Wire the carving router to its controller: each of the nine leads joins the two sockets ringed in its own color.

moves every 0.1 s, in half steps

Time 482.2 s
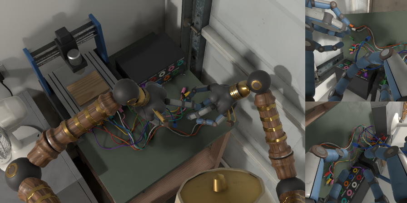C560 R533820422426567496449448568062t500459679i541500679m500541679r459500679e616832344 L504801417542586530491537407000t500514660i630500671m500497661r378500675e393778343

hold
hold
hold
hold
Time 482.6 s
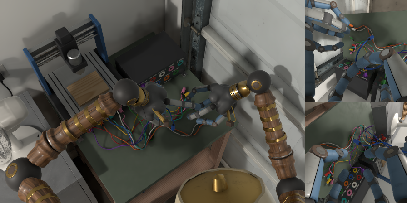C560 R533820422426567496449448568062t500459679i541500679m500541679r459500679e616832344 L504801417542586530491537407000t500514660i630500671m500497661r378500675e393778343

hold
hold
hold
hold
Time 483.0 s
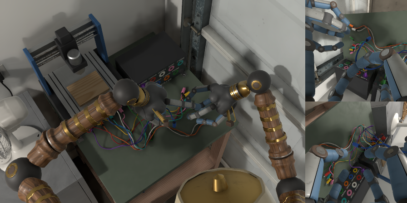C560 R533820422426567496449448568062t500459679i541500679m500541679r459500679e616832344 L504801417542586530491537407000t500514660i630500671m500497661r378500675e393778343

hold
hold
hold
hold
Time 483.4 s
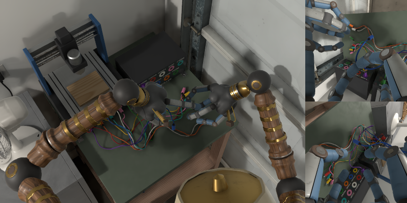C560 R533820422426567496449448568062t500459679i541500679m500541679r459500679e616832344 L504801417542586530491537407000t500514660i630500671m500497661r378500675e393778343

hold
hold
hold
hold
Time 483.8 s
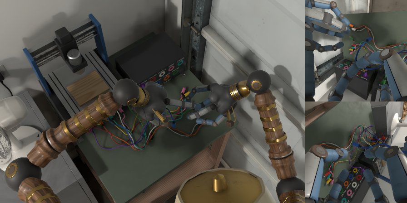C560 R533820422426567496449448568062t500459679i541500679m500541679r459500679e616832344 L504801417542586530491537407000t500514660i630500671m500497661r378500675e393778343

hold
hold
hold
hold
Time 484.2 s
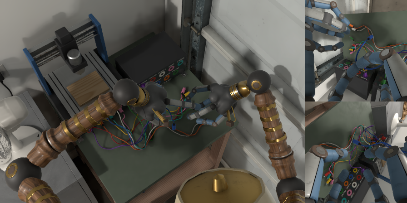C560 R533820422426567496449448568062t500459679i541500679m500541679r459500679e616832344 L504801417542586530491537407000t500514660i630500671m500497661r378500675e393778343

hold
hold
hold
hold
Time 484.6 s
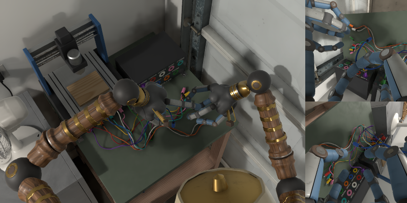C560 R533820422426567496449448568062t500459679i541500679m500541679r459500679e616832344 L504801417542586530491537407000t500514660i630500671m500497661r378500675e393778343

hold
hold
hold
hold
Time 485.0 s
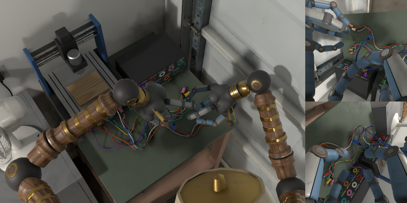C560 R533820422426567496449448568062t500459679i541500679m500541679r459500679e616832344 L504801417542586530491537407000t500514660i630500671m500497661r378500675e393778343

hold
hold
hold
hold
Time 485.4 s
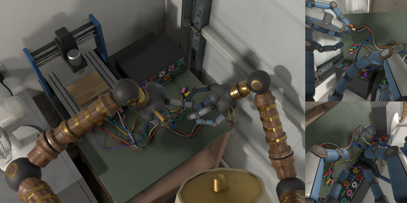C560 R533820422426567496449448568062t500459679i541500679m500541679r459500679e616832344 L504801417542586530491537407000t500514660i630500671m500497661r378500675e393778343

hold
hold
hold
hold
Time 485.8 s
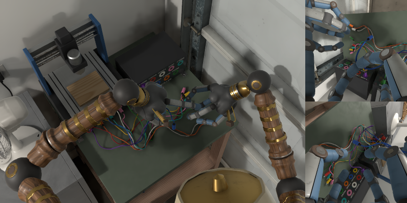C560 R533820422426567496449448568062t500459679i541500679m500541679r459500679e616832344 L504801417542586530491537407000t500514660i630500671m500497661r378500675e393778343

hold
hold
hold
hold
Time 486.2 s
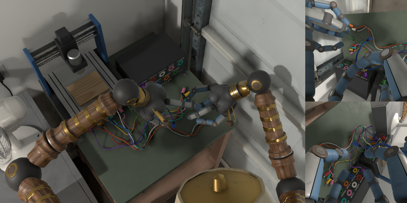C560 R533820422426567496449448568062t500459679i541500679m500541679r459500679e616832344 L504801417542586530491537407000t500514660i630500671m500497661r378500675e393778343

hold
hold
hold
R486514502499478492500e506466539
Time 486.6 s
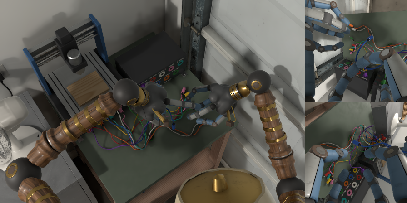C560 R533821422427568495447448567062t500459679i541500679m500541679r459500679e616832344 L504801417542586530491537407000t500514660i630500671m500497661r378500675e393778343

R468530507498456486500e516430576
R462534512498450481500e515408589
R463534510498454481500e506402587
R464530503499458483500e494406577
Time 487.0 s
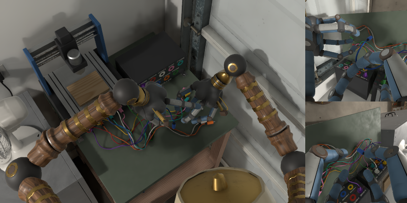C560 R524829423443576469420459544062t500459679i541500679m500541679r459500679e619814361 L504802417542586530491537407000t500514660i630500671m500497661r378500675e393778343

R468526497501464487500e485416566
R470520491501472488500e474442546
R472516486500480491500t500504500i498500500m500497500r503500500e467468530
R471514480500486496500t500509500i492500500m500491500r509500500e476478519
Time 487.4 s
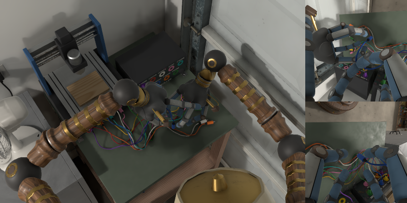C560 R518834421457580458410465526058t500462679i540500679m500539679r461500679e614802371 L504801417542586530491537407000t500514660i630500671m500497661r378500675e393778343

R475512478500490496500t500513500i488500500m500488500r512500500e489476516
R476510476501492497500t500513500i488500500m500487500r513500500e488484512
R478510475501492497500t500506500i495500500m500494500r506500500
R486506484t500506500i495500500m500494500r506500500
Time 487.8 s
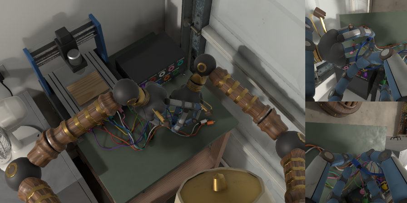C560 R513837416462581456408468520033t500475679i528500679m500527679r473500679e612799373 L504801417542586530491537407000t500514660i630500671m500497661r378500675e393778343

Rt500506500i495500500m500494500r506500500
R501498497t500506500i495500500m500494500r506500500
Rt500506499i494500499m500493499r507500499
Rt500506499i494500499m500493499r507500499
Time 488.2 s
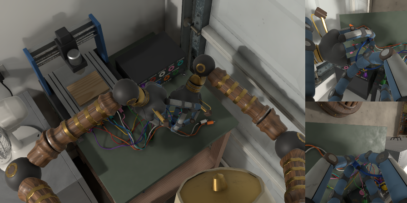C560 R513837416462581456408467520017t500483679i522500679m500520679r480500679e612799373 L504801417542586530491537407000t500514660i630500671m500497661r378500675e393778343

Rt500506500i495500500m500494500r506500500
Rt500505500i496500500m500495500r505500500
Rt500499499i495500500m500500499r500500499
Rt500499499i495500500r500500499
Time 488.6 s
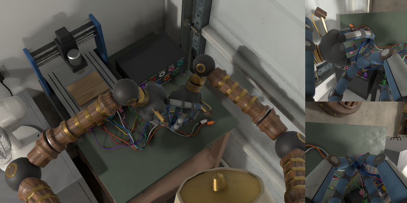C560 R513837416462581456408467520014t500484679i517500679m500518680r483500679e612799373 L504801417542586530491537407000t500514660i630500671m500497661r378500675e392778343

Ri495500500
Rt500505498i495500497m500492497r508500497
Rt500513493i483500489m500480490r520500489
Rt500520488i474500481m500471482r530500481
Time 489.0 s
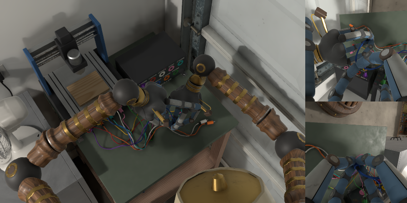C560 R513837416462581456408467521009t500486678i514500678m500515678r484499679e612799373 L504801417542586530491537407000t500514660i630500671m500497661r378500675e392778343

Rt500521486i472500479m500470479r531500478
Ri473501480
Ri474501482
hold
Ri474500482
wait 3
R504496498
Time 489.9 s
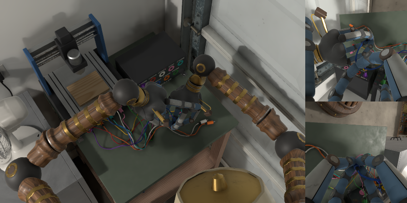C560 R513837416462581456408467520008t500487678i513500677m500514678r485500679e612799373 L504801417542586530491537407000t500514660i630500671m500497661r378500675e392778343

hold
R503498497
hold
hold
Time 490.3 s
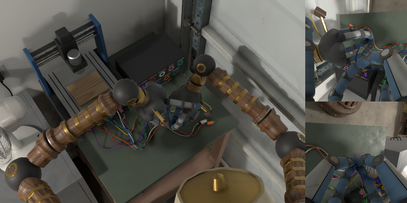C560 R513837416462581456408467520008t500487678i513500677m500514678r485500679e612799373 L504801417542586530491537407000t500514660i630500671m500497661r378500675e392778343

Ri475500483m501470480r531500478 L501502497m500509492r493500496
R501498502503498501500 L501506497t500500499i504500497m500501496r492500495
R499504518519488509500 L501508497t500507501i510500493m500487500r485500490e500502500
R500510535539478518500 L501510497t500511503m500479502r482500486e499504498
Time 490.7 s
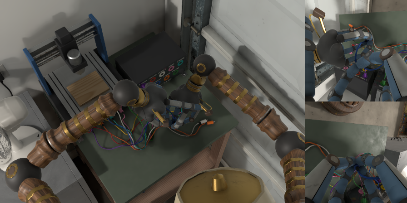C560 R513837418461583459408464515008t500487678i513500677m500514678r485500679e612799373 L504803417542586530491537407002t500516660i632500669m500495659r371500671e392778343

R501512543549474522500 L501506497m500480504e502504499
R502512545549474522500 Li505500496m500488502r490500492
R501512543549474522500 L502498499500500500500i505500496r492500493
R500512544549476522500 Li505500496r492500493
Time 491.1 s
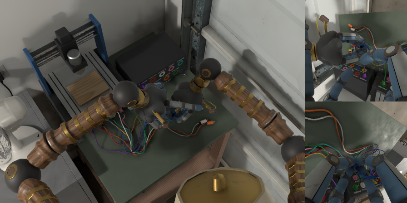C560 R513840429453586482416450481008t500487678i513500677m500514678r485500679e618802370 L504804417542586530491537407030t500525663i638500665m500475663r358500661e392779342

R500514546549476522500e526526475 Li505500496r495500496
R500514546551474521500 Li505500495
R502514545552476519500i476500484m501470479 Li505500496r499500499
R503516542552480514500
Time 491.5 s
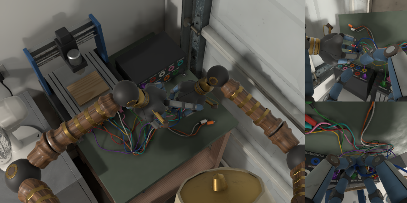C560 R512844440442581503430452447008t500487678i513500677m500514678r485500679e623809364 L504804417542586530491537407031t500525663i642500661m500475663r354500658e392779342

R505516541553484505500
R508518542554488498500 Li504500496
R508518542555492491500e516520476
R511520541557498486500e516520476
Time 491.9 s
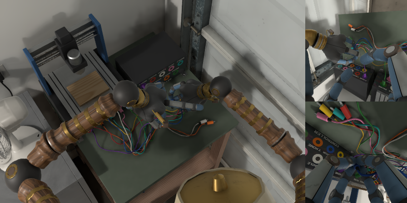C560 R514848451441576528437479425008t500487678i513499677m500514678r485500679e627814358 L504804417542586530491537407031t500525663i643500660m500475663r354500657e392779342

R511520539558500483500 Li504500496
R511522539558500483500
R509522540556500484500
R505522537557500486500
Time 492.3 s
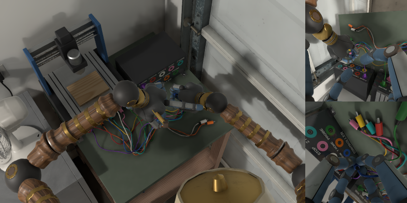C560 R516852462450565558438519424008t500487678i513499677m500514678r485500678e628821351 L504804417542586530491537407031t500525663i643500660m500475663r354500657e392779342

R498524531555498487500
R488526523552496488500i477501485
R474528516547490492500
R464530507544486496500
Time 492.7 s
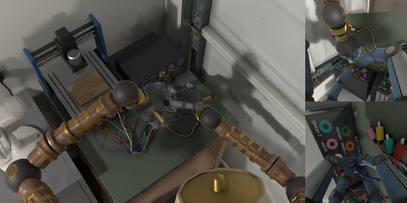C560 R514857469451543576445552435008t500487678i513500677m500514678r485500678e623830343 L504804417542586530491537407031t500525663i643500660m500475663r354500657e392779342

R458532503542484497500
R455532498537484499500
R472520497522490501500
R491506495509496500500i473500481m500470480
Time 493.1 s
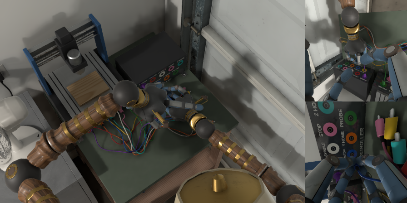C560 R505863470444525579452568444008t500487678i513500677m500514678r485500678e616837337 L503804417542586530491537407031t500525663i643500660m500475663r354500657e392779342

L503498497
hold
hold
hold
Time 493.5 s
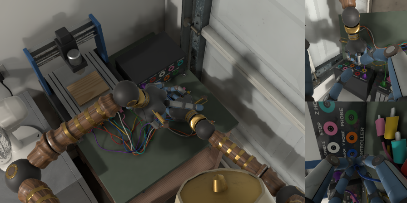C560 R505863469443525579453569445008t500487678i513499677m500514678r485500679e616837337 L504804417542586530491537407031t500525663i643500660m500475663r354500657e392779342

hold
R492498512501496502500
R483500525501492502500
R481500530499490503500
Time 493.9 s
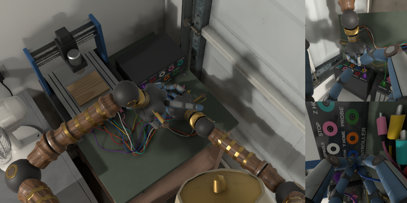C560 R503863472441524577454568443008t500487678i513499677m500514678r485500679e615834342 L504804417542586530491537407031t500525663i643500660m500475663r354500657e392779342

R482500530498490501500
R486498524500494500500
R488496516
R490496513
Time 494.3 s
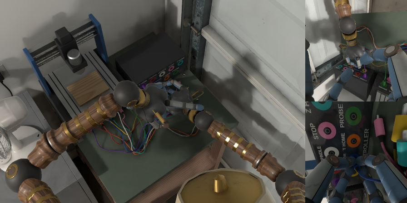C560 R501863477438525574456568441008t500487678i513500677m500514678r485500678e615828349 L504804417542586530491537407031t500525663i643500660m500475663r354500657e392779342

hold
hold
hold
R494498501
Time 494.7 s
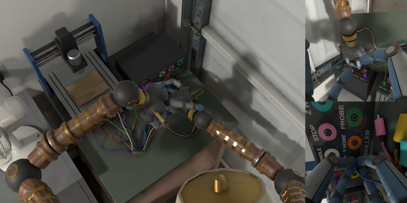C560 R500863478438525574456568441008t500487678i513500677m500514678r485500678e614828350 L504804417542586530491537407031t500525663i643500660m500475663r354500657e392779342

R492498501
R491500504
R490502507
R487502510
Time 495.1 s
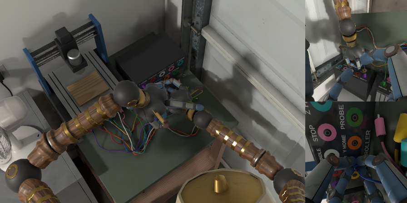C560 R500863479438525574456568441008t500487678i513500677m500515678r485500678e613827350 L504804417542586530491537407031t500525663i643500660m500475663r354500657e392779342

R485502511 L499500498
R481502517497500497500
R479502522494496496500
R483506525500490500500
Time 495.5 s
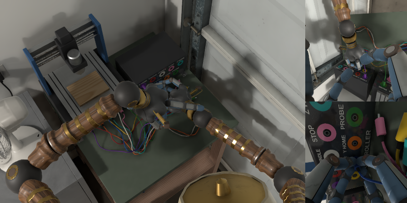C560 R499863479438527573457567439008t500488677i513501677m500515678r486501678e614825353 L505804416542586530491537407031t500525663i643500660m500475663r354500657e393779342

R481508526507490506500
R479508522510500509500
R477510521509512505500
R476508519499516498500
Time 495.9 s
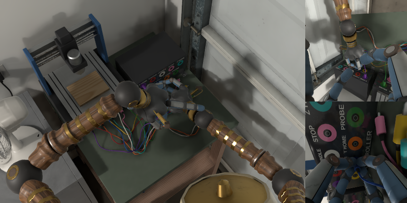C560 R499863479437521575455569443007t500489676i512501676m500516678r485501678e610829350 L505804417542586530491537407031t500525663i643500660m500475663r354500657e393779342

R474504520494512496500
R475504522497500497500r530499480
R480506524500492500500
R480506524500494500500
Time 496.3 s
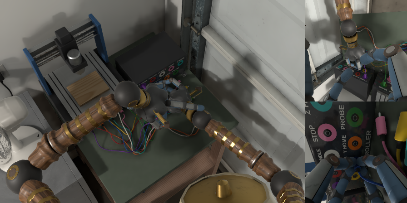C560 R499863479438524575455568442007t500489676i513501676m500515678r486501677e611828350 L505804417542586530491537407031t500525663i643500660m500475663r354500657e393779343

hold
hold
hold
R484504507499508498500t500518489
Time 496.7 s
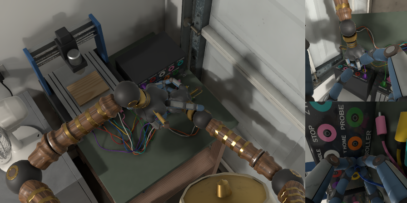C560 R499863479438524575456568441007t500489676i513501676m500516678r486501677e611828351 L504804417542586530491537407031t500525663i643500660m500475663r354500657e392779342

R489502494498514496500t500513493i480499488m500476485r523499486
R490500493498510496500t500502498i494499496m500491494r508499495e467532471
R490500493t500494501i505500501m500503500r497500500e478516486
R496498491t500493501i506500502m500505501r495500501e491506495
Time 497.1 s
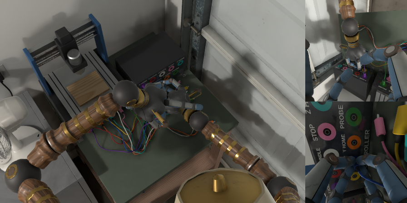C560 R499863478443526578453568444011t500485677i515499677m500515677r484499678e607834345 L503804418542586530491536407031t500525663i643500660m500475663r354500657e392779342

R501494487t500501500i499501500m500498499r502501499e502502495
R503494488t500511495i485501492m500484492r516501492e502500499
Rt500517491i477501486m500478487r523500487e501498502
Rt500513493i481500489m500484491r515500491
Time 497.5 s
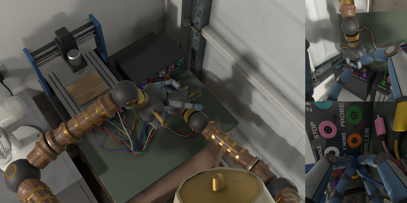C560 R499863477443526578453568444010t500484678i516500678m500513676r488500676e608834344 L503804417542586530491537407031t500525663i643500660m500475663r354500657e392779342

Rt500514492i479500487m500482489r517500489
R504498494t500516490i476500485m500479486r519500487
Rt500518489i474500482m500477484r522500485
Rt500520487i471501480m500474482r525500482
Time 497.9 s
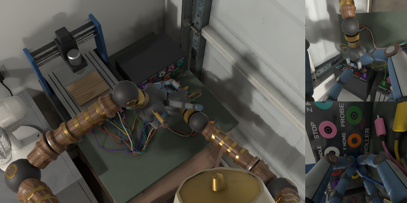C560 R499863477443526578453568444009t500485678i516499678m500513676r488500676e608834344 L503804417542586530491537407031t500525663i643500660m500475663r354500657e392779342

hold
R504498494500502500500
R499500498
R495500504
